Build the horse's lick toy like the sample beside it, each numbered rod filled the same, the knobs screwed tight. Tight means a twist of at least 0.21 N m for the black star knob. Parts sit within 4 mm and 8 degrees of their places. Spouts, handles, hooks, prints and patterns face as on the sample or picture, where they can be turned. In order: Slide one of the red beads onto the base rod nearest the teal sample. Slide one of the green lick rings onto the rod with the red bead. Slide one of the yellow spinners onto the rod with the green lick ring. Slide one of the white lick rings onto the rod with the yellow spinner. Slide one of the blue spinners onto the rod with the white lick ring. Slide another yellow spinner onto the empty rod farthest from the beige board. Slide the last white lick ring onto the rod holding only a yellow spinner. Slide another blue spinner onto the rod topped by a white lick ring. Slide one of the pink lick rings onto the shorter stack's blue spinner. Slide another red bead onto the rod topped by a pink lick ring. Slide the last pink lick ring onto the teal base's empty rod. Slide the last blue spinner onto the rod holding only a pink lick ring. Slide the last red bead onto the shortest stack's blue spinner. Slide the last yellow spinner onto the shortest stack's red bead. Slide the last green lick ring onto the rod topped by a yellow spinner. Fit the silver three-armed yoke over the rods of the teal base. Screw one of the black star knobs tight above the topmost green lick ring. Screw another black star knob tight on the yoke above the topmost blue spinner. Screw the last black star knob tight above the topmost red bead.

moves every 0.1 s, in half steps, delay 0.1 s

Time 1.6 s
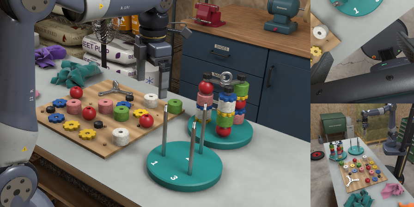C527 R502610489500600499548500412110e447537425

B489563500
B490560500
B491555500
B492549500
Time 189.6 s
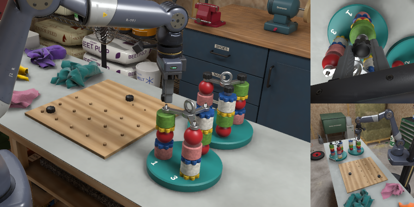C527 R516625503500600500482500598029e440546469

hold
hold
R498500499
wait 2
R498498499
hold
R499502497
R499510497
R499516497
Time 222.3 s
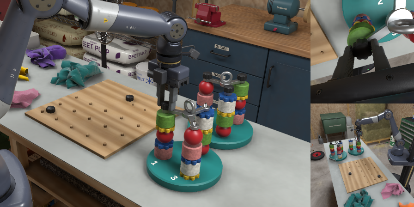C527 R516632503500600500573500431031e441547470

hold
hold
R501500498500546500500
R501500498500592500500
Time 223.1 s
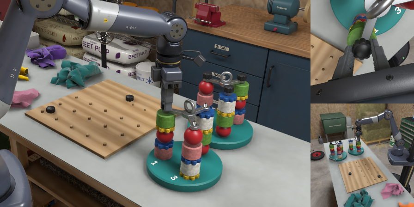C527 R516632503500600500533500406030e442547470

hold
hold
R499498497500498500500
R499498497500506500500
R499498497500512500500
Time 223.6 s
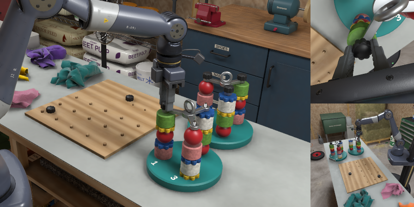C527 R516632503499600500541500409029e442547470

R499498497500512500500
hold
hold
R499498497500504500517
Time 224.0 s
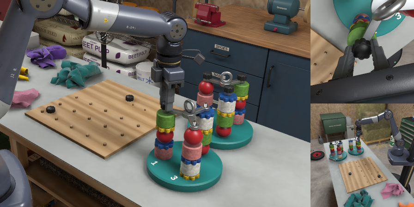C527 R515632503499600500537500407029e442547470

hold
hold
hold
hold
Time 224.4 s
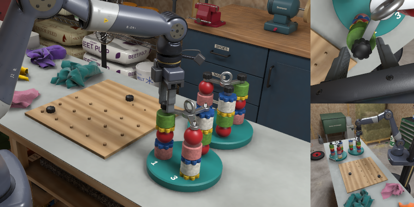C527 R516632502499600500536500407046e442547470

hold
R498490499
R497472501
R486456507500492500500
R471452518500478500500
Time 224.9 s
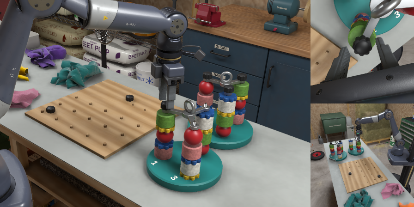C527 R515628503499600500537500407046e441547470

R452466532500464500500
R434490544500452500500
R422508552500444500500
R418518555500442500500
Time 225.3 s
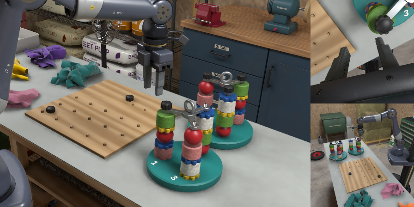C527 R504623511500600500563500422046e433543470

R418522555500442500500
R421522554500440500500
R420522555502440501500
R421524554502442501500
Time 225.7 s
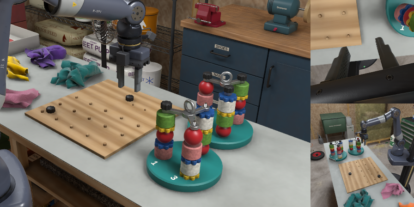C527 R486628523500600499590499457046e425540472

R418528555500440500500
R418530555500440500500
R420532555502442501500
R422534552501442503500
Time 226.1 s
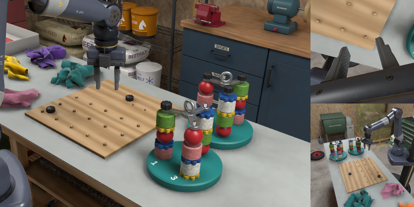C527 R468634535501600499600499501046e419540475

R421536554499440502500
R420538555502440501500
R421538554502442501500
R419538553500442500500
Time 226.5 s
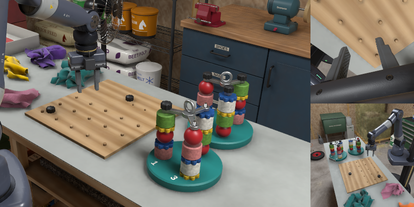C527 R451643547500600500589500545046e416541481

R421538554500442500500
R420538555502440501500
R422538552501442503500
R422538552501442503500
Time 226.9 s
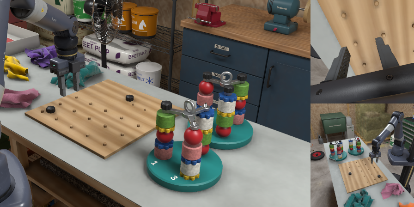C527 R433651559500600499561500579046e412544491

R424536551502444501500
R430534548502448501500
R444526539502458501500
R461518525500472500500
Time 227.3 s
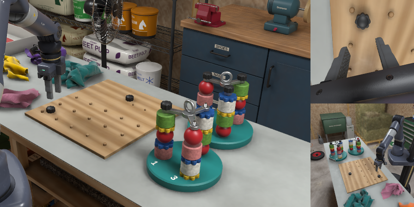C527 R417659570500600500524500597046e407549501

R480508511500486500500
R492502503
hold
hold
